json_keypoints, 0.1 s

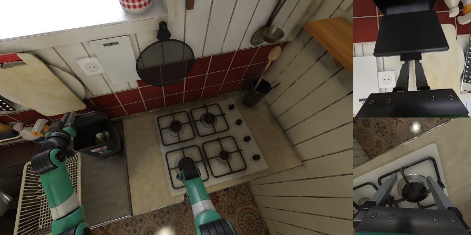R 336 -23 73, 0 0 -100, 0 100 0, 80. L 447 518 368, 77 48 -41, -53 85 0, 12. Base. Camera 261 15 924, 44 11 -89, 23 -97 0
{"right": {"points": [335.6, -22.6, 193.1, 335.5, -72.6, 73.1, 335.5, 27.4, 73.1]}, "left": {"points": [353.6, 460.5, 418.0, 438.0, 531.8, 368.5, 455.0, 504.4, 368.4]}, "base": [0.0, 0.0, 0.000]}

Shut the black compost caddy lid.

{"right": {"points": [335.5, -23.0, 192.9, 335.6, -73.0, 72.9, 335.5, 27.0, 72.9]}, "left": {"points": [318.2, 437.9, 383.4, 402.7, 509.4, 334.2, 419.7, 481.9, 334.1]}}
